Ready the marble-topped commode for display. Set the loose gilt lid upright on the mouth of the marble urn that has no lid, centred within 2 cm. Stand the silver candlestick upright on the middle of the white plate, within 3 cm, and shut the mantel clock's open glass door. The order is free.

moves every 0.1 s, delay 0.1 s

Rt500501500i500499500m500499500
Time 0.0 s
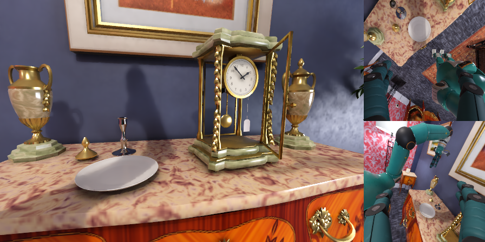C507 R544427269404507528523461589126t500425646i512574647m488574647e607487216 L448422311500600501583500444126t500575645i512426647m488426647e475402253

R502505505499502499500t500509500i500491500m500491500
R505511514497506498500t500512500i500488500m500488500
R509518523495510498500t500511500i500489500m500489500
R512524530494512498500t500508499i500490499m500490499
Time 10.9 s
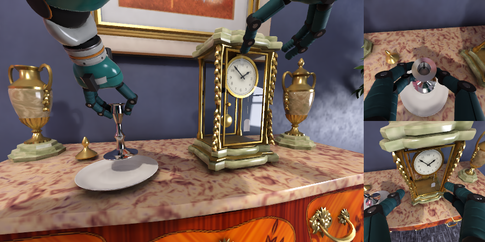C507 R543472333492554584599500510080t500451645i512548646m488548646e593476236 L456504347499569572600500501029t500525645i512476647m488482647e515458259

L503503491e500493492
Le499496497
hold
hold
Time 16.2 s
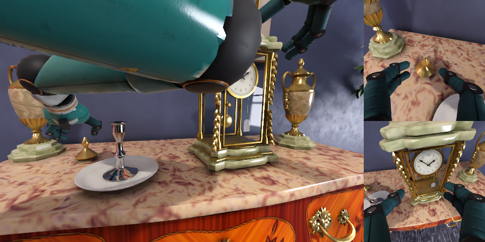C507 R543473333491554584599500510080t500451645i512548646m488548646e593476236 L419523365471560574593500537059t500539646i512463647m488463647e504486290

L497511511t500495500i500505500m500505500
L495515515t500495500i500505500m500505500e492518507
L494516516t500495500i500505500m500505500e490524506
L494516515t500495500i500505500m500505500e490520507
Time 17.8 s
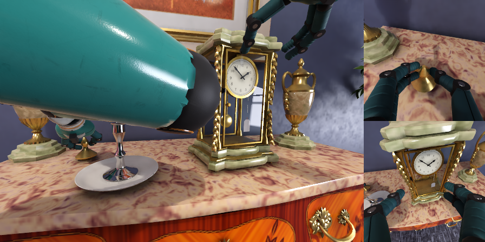C507 R543473333491554584599500510080t500451645i512548646m488548646e593476236 L415534376471560574593500537017t500517646i512484647m488484647e497498296

Li500505500m500501500
Li500505500
Li500505500
Lt500498499i500501499m500502499
Lt500491497i500505498m500507498
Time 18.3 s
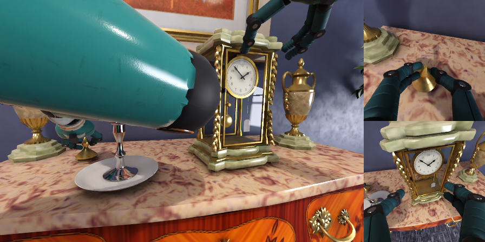C507 R543473333491554584599500510080t500451645i512548646m488548646e593476236 L415534376471560574593500537016t500520646i512489647m488485647e497498296

L500499500t500488496i500507497m500509497
L500491500t500488496i500508497m500509497
L501481500t500487495i500510496m500510496
L503471500t500486494i500511495m500512495e504476503
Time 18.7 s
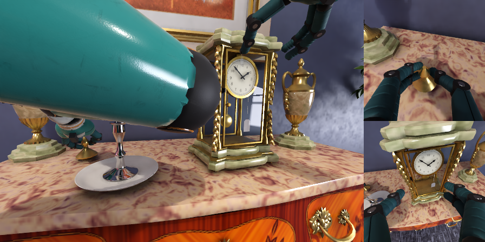C507 R543473333491554584599500510080t500451645i512548646m488548646e593476236 L415533376471560574593500537012t500517645i512489647m488487646e497497296

L505463500t500485494i500512495m500513495e505469502
L506456500t500483493i500513494m500514494e505466501
L507452500t500482491i500515493m500516493e505464500
L505450500500501500500t500481491e503463499
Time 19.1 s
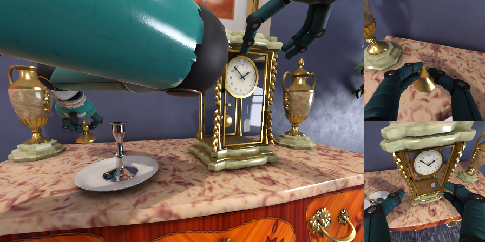C507 R543473333491554584599500510080t500451645i512548646m488548646e593476236 L417514376471560574593500537011t500516645i512490646m488487646e500481296

L503449500e500463499
L500447499m500517493e498462499
L498449499e496465500
L495449500e492465502
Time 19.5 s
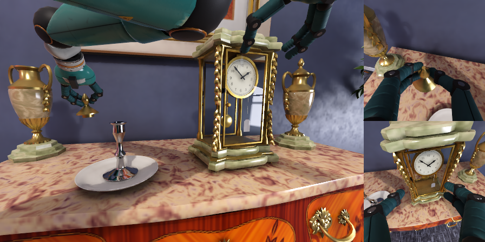C507 R544473333492554584599500510080t500451645i512548646m488548646e593476236 L418492376471560575593500536010t500516645i512490646m488487646e499465296

L491450500500501500500e488465503
L485452500e484466505
L480452500e480467507
L475456500e476469509
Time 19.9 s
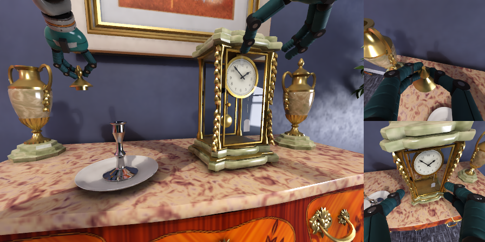C507 R543473333492554584599500510080t500451645i512548646m488548646e593476235 L413470376472560575594500535010t500516645i512490646m488487646e492449298

L471460501e472470510
L465463503
L461469504
L456475506
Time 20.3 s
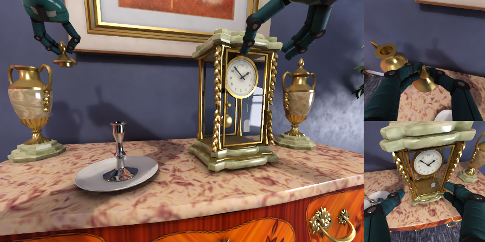C507 R543473333491554584599500510080t500451645i512548646m488548646e593476235 L399453377472560575594500535010t500516645i512490646m488487646e478437303

L454481508
L453487511501501500500
L455492513
L460496515
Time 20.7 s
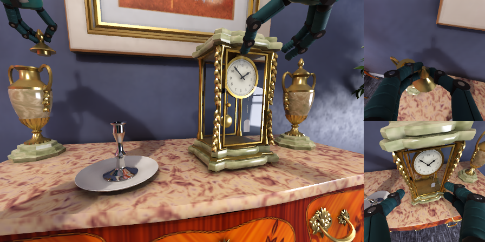C507 R543473333491554584599500510080t500451645i512548646m488548646e593476235 L379445381473560575594500534010t500516645i512490646m488487646e458431309

L467500515
L477502513
L485501510
L493500505
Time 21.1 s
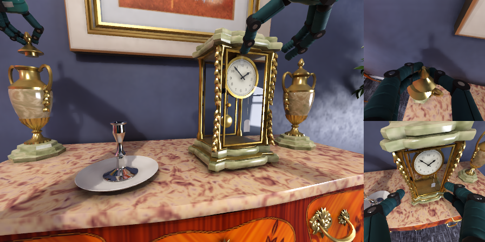C507 R543473333491554584599500510080t500451645i512548646m488548646e593476235 L366446387473560575594500534010t500516645i512490646m488487646e445432312

hold
hold
hold
L499505499497500502500
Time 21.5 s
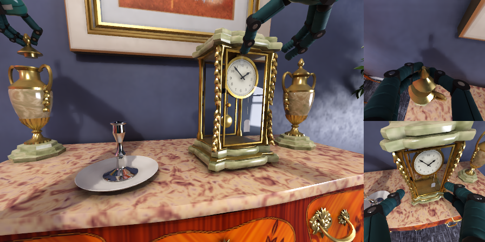C507 R543473333491554584599500510080t500451645i512548646m488548646e593476235 L364446388473560575594500534010t500516645i512490646m488487646e445432313

L498510498494500504500
L498514499495500504500
L499515499497500502500e504504502
L500514499498500501500
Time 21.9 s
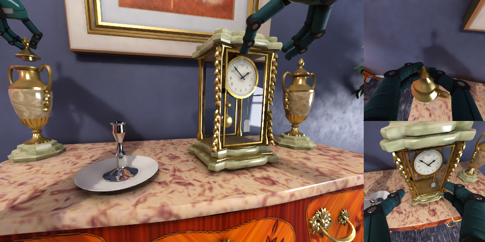C507 R543473333491554584599500510080t500451645i512548646m488548646e593476235 L364451387470563571594506534010t500516645i512490646m488487646e446435314

L500512499
L500511499
L500510500
L500508500
